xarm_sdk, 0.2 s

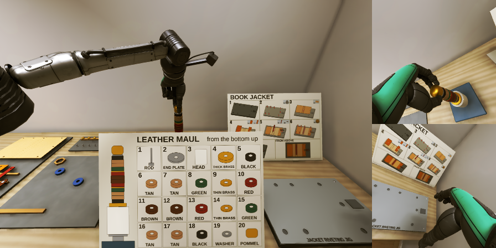R 378 -425 252, 0 0 -100, 97 -26 0, 96, tips 15 -12 123, 21 106 124, 4 106 125, -13 107 122, -28 104 102. L 643 71 259, 0 1 -100, -97 -22 0, 22, tips 16 -28 124, 24 -65 125, 6 -65 125, -9 -40 60, -21 -40 55. Base. Camera 158 7 464, 87 6 -49, 7 -100 -1
right.set_servo_cartesian([378.4, -424.7, 251.7, -179.8, 0.0, 74.9])
right.set_gripper_position(850)
right.move_thumb(15.0, -12.0, 123.1)
right.move_index(21.1, 105.6, 124.2)
right.move_middle(3.9, 106.3, 125.3)
right.move_ring(-12.5, 106.7, 121.6)
right.move_little(-28.1, 104.4, 102.2)
left.set_servo_cartesian([643.4, 70.8, 259.0, 179.9, 0.6, -77.1])
left.set_gripper_position(191)
left.move_thumb(15.8, -28.4, 124.2)
left.move_index(24.1, -64.9, 125.3)
left.move_middle(5.7, -65.2, 125.2)
left.move_ring(-9.4, -40.1, 59.7)
left.move_little(-21.0, -39.6, 54.5)
base.move(0.0, 0.0, 0.0)

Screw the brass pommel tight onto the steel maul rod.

right.set_servo_cartesian([378.7, -425.3, 251.2, -179.7, 0.0, 74.9])
left.set_servo_cartesian([643.5, 70.8, 257.6, 179.4, 0.5, -102.6])
left.set_gripper_position(60)
left.move_thumb(16.4, -45.4, 119.2)
left.move_index(22.9, -55.7, 122.5)
left.move_middle(5.7, -57.2, 122.2)
left.move_ring(-10.4, -41.1, 56.7)
left.move_little(-21.0, -40.6, 52.5)
